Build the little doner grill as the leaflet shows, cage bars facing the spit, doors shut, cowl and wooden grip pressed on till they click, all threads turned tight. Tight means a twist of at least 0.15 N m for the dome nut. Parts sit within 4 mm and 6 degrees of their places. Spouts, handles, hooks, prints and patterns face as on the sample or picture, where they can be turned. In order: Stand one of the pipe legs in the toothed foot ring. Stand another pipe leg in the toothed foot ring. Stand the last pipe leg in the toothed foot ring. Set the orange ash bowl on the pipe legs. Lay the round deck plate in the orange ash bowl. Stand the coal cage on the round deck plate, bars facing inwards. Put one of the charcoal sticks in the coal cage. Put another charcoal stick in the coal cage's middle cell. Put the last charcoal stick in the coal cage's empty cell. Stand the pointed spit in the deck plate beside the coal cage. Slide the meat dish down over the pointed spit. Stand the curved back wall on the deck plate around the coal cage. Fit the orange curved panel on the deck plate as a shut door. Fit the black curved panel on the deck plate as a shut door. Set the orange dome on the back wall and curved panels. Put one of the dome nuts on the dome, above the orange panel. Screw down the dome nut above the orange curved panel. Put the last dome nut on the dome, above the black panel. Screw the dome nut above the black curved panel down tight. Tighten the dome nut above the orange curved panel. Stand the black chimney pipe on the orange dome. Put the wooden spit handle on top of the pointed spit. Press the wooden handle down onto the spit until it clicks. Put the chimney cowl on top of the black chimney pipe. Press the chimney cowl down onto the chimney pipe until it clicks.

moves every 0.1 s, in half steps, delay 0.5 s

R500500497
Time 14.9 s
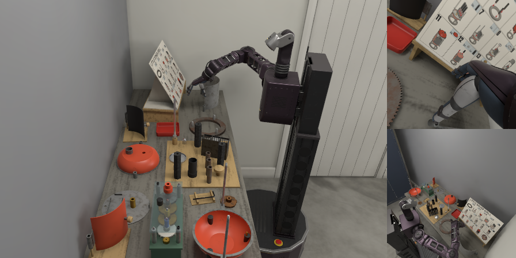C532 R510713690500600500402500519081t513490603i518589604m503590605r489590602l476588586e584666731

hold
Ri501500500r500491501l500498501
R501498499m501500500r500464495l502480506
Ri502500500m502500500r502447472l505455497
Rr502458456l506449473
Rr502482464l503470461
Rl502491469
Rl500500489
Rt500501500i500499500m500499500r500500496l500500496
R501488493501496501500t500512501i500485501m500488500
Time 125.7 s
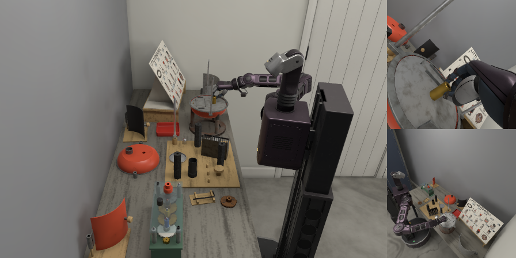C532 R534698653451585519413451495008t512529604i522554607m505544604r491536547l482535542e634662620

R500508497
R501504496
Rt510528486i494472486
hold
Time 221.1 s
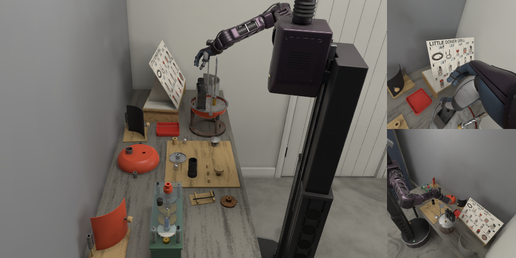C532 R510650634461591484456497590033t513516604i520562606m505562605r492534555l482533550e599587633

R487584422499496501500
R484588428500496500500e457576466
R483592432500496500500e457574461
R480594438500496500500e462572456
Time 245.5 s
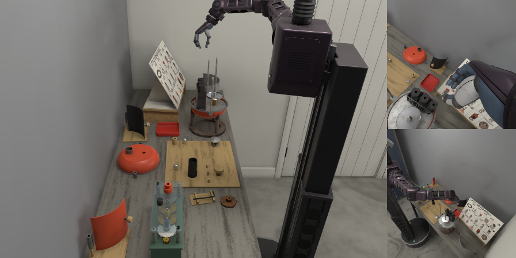C532 R515631657511598482401509490019t513523604i517555605m503555605r490556602l477557592e588576633

hold
B500499500
B499496502
B498491505
B497485508
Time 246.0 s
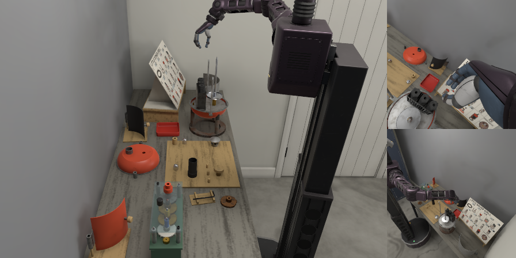C532 R515631657510598482401509490019t513523604i517555605m503555605r490556602l477557592e588576633

B496480510
B495475513
B494470515
B494466518
R501498496 B493462520
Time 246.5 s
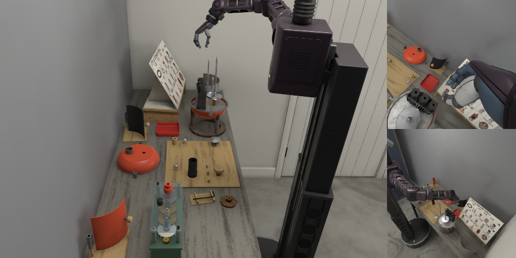C532 R515631658511598482401509490019t513523604i517555605m503555605r490556602l477557592e588576635

B492459522
B492455523
B491451525
B491448527
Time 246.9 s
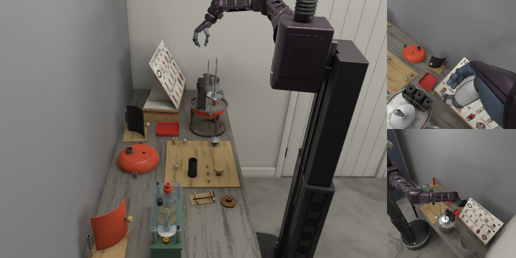C532 R514631665511598482401509486019t513523604i517555605m503555605r490556602l477557592e587576644

B490447528
B490444529
B490441530
B490440531
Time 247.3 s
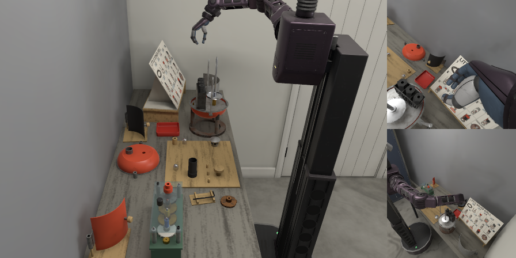C532 R511631675512598483402509480019t513523604i517555605m503555605r490556602l477557592e586576659

B489439532
B489440531
B490440531
B490440531
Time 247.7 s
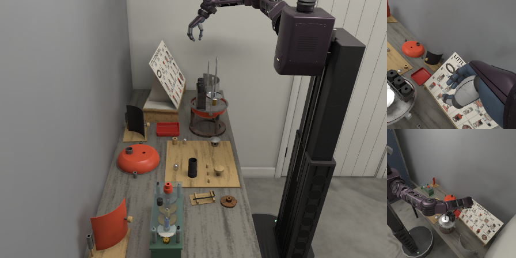C532 R506631688514598484404509472019t513523604i517555605m503555605r490556602l477557592e582576678

B490441531
B490444529
B490445529
B490447528
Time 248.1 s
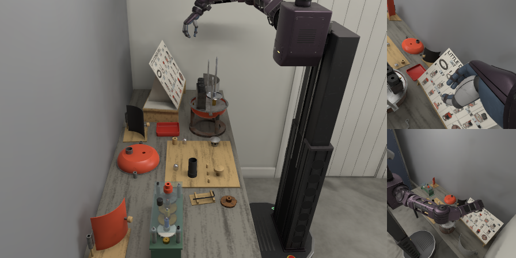C532 R500631703515598485407509464019t513523604i517555605m503555605r490556602l477557592e576576700

B491450526
B491453524
B492457522
B493461520
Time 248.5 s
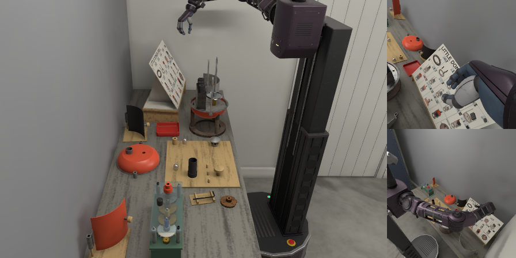C532 R492631717516598487411509456019t513523604i517555605m503555605r490556602l477557592e569576720

B494465518
B494469516
B495474514
B496478512
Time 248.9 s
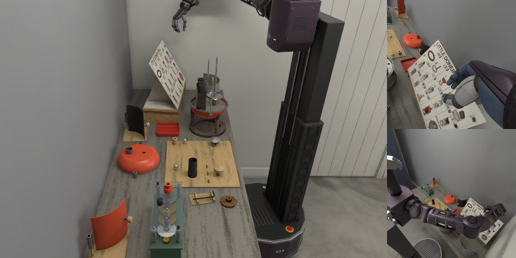C532 R484631728517598488414509449019t513523604i517555605m503555605r490556602l477557592e561576738

B497483509
B497488506
B498494503
hold
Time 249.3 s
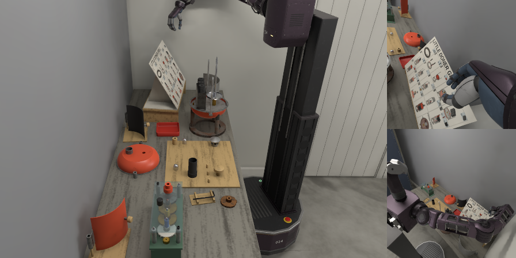C532 R478631736518598489417509444019t513523604i517555605m503555605r490556602l477557592e554576749

hold
hold
hold
hold
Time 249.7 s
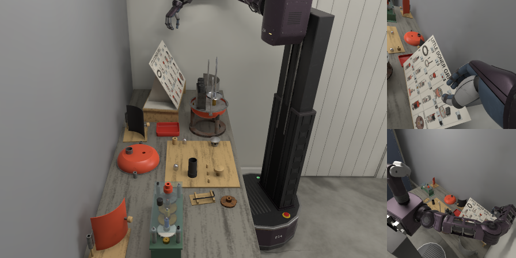C532 R475631740518598489419509442019t513523604i517555605m503555605r490556602l477557592e550576755

hold
hold
hold
R516512496500494500500
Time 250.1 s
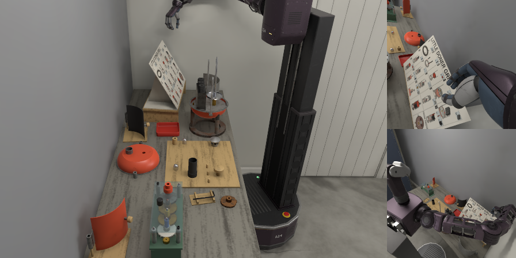C532 R475631739518598490419509442019t513523604i517555605m503555605r490556602l477557592e550576756

R534528497499488501500
R555546496500478503500
R571560494500472503500
R582570491500466503500
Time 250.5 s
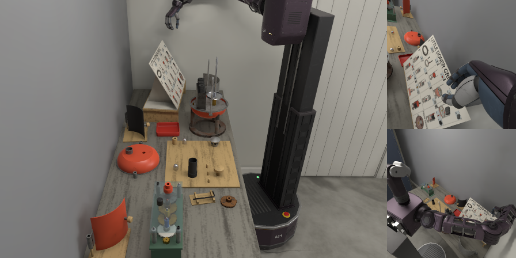C532 R475631740518598490419509442019t513523604i517555605m503555605r490556602l477557592e550576756

R586576490500462503500
R583576490499460504500
R582578488499460504500
R575574487499460504500e531530506
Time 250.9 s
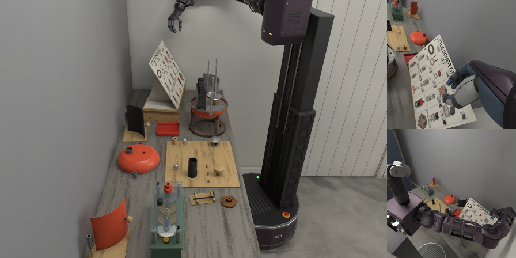C532 R481636740518598491424508436019t513523604i517555605m503555605r490556602l477557592e555580758

R568568486499460504500
R558562484497460503500
R551558483497460503500
R542550483499460504500e486498497
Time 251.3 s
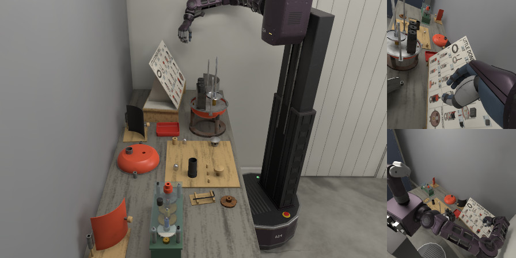C532 R497651739517598495443506418019t513523604i517555605m503555605r490556602l477557592e565592763

R537546483500458503500e480498494
R534540483500458503500e479506493
R527532484500460503500
R527530484500460503500
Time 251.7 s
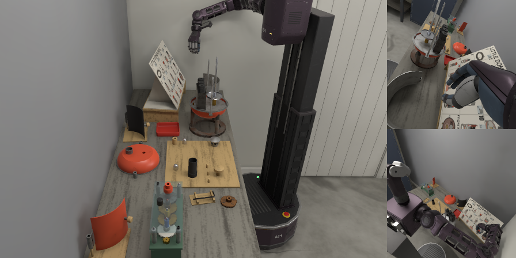C532 R511666736515599498468503405019t513523604i517555605m503555605r490556602l477557592e571598763

R525528486500460503500
R530528487500460503500
R531526489501460504500
R533526490503460503500e493506496
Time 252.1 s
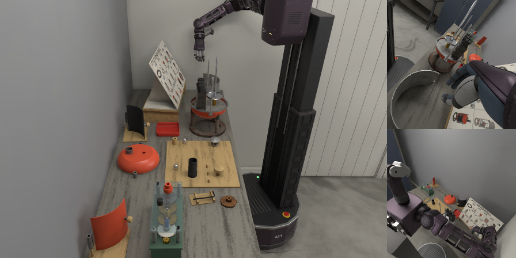C532 R519676733512599502496502400019t513523604i517555605m503555605r490556602l477557592e567598762

R533524493503460503500e490500496
R534522494503458506500
R534522494503460506500
R535522496503460506500
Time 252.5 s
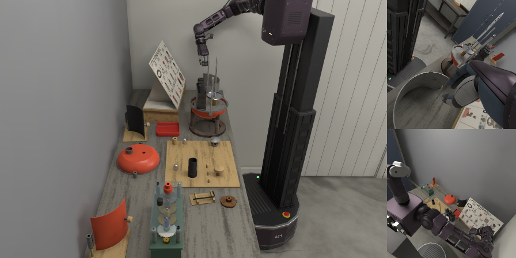C532 R524682731509599505524502403019t513523604i517555605m503555605r490556602l477557592e567604761

R534520497503460506500
R534518497503460506500
R531518497501460507500
R527518499501460507500
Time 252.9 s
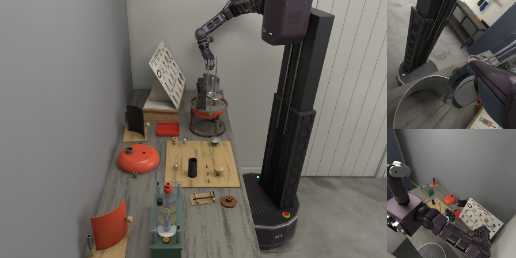C532 R530687730505600508550505414019t513523604i517555605m503555605r490556602l477557592e566605760

R525516500501460507500
R525514500501460507500
R523514500501460507500
R520514500500460508500
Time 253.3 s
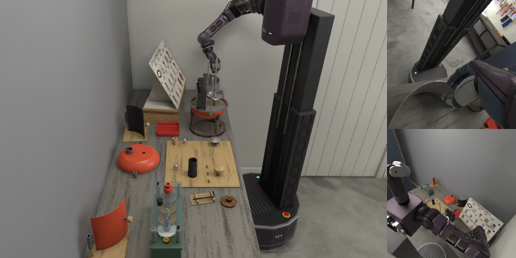C532 R537691730498599511572509432019t513523604i517555605m503555605r490556602l477557592e566606760

R517514500500460508500
R514514500499460507500
R508512500499462507500
R507512501497464506500
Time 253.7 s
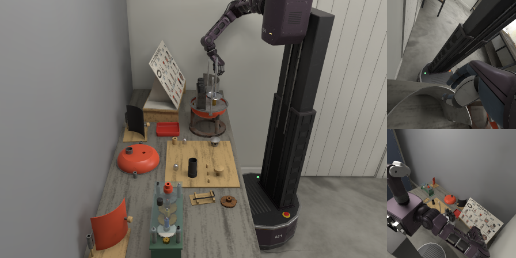C532 R542695730489599509588514455019t513523604i517555605m503555605r490556602l477557592e567606760

R506510500499468504500
R504508499500474503500
R500504497500482503500
hold
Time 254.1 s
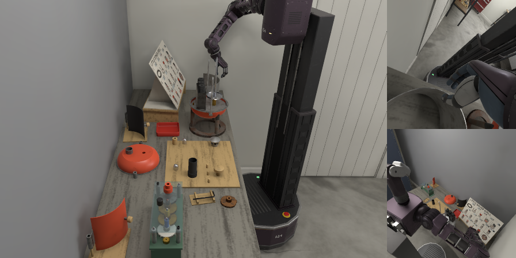C532 R545698730482598505596519481019t513523604i517555605m503555605r490556602l477557592e568607760

hold
R501500499500500500500
hold
hold
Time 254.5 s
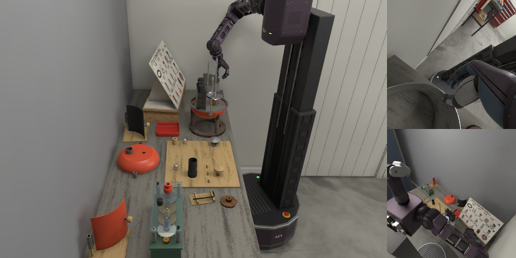C532 R546700731478598499597522503019t513523604i517555605m503555605r490556602l477557592e568608760

hold
hold
R499500499
R497500500
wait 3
R500514497
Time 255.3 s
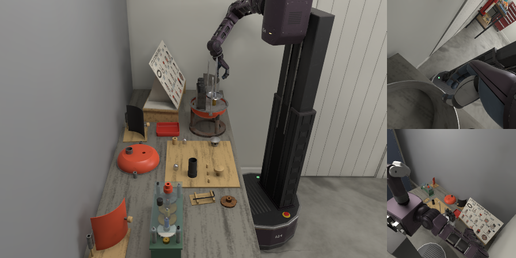C532 R546701731477597498597523507019t513523604i517555605m503555605r490556602l477557592e568608760

R499530499
R499542499
R499542499e500534486
R500540497e497530486
R500534497
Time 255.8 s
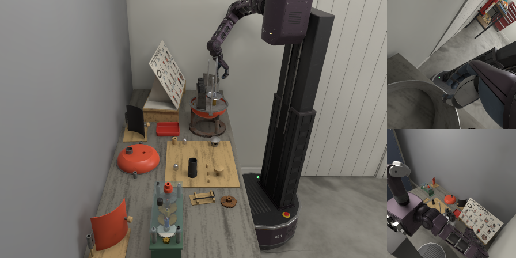C532 R546701731477597498597523507019t513523604i517555605m503555605r490556602l477557592e568608760

R500520497
hold
hold
hold
